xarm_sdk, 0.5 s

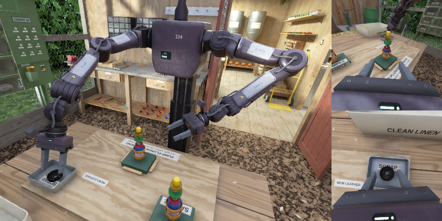R 737 -167 61, 39 12 -91, 29 -96 -1, 60. L 410 160 144, 67 -66 -33, -70 -71 1, 70. Base. Camera 948 387 540, -80 -40 -45, -47 88 5
right.set_servo_cartesian([737.4, -167.0, 61.5, -179.7, -23.9, 16.6])
right.set_gripper_position(462)
left.set_servo_cartesian([409.6, 159.6, 144.3, 178.8, -70.5, -43.4])
left.set_gripper_position(540)
base.move(0.0, 0.0, 0.0)

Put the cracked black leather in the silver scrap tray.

right.set_servo_cartesian([696.8, -172.5, 156.3, -179.6, -23.8, 16.6])
left.set_servo_cartesian([409.4, 159.7, 144.4, 179.0, -70.5, -43.5])
base.move(0.0, -0.1, 0.0)
